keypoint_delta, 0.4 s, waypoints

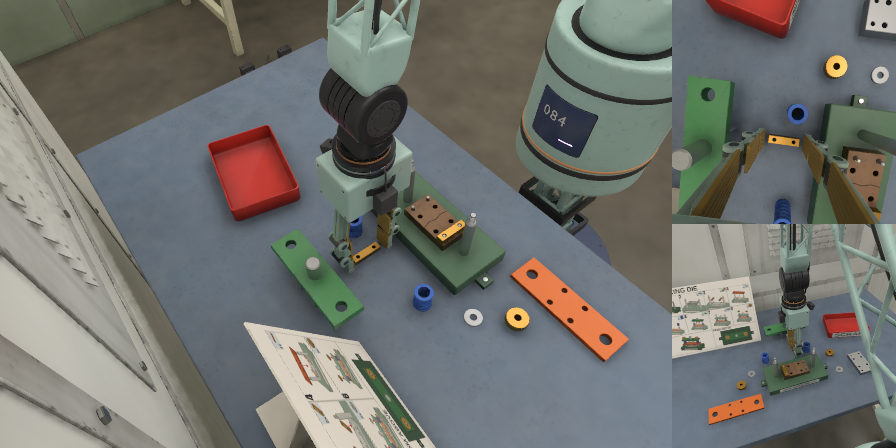R 9 765 499, 0 100 0, 82 0 58, 73. Base. Camera 790, -5 81 59, 100 6 0

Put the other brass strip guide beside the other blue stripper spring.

R513451500 B500500500
